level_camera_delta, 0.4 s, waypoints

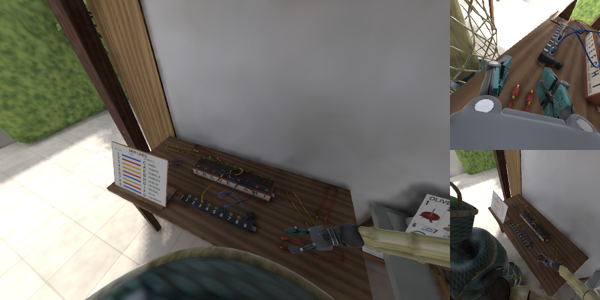R 304 762 235, -88 48 6, 7 0 100, 60. Base. Head 23 42. Camera 862, 0 66 75, 100 0 0

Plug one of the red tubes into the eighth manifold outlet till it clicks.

R513539494503517517500 B500500500
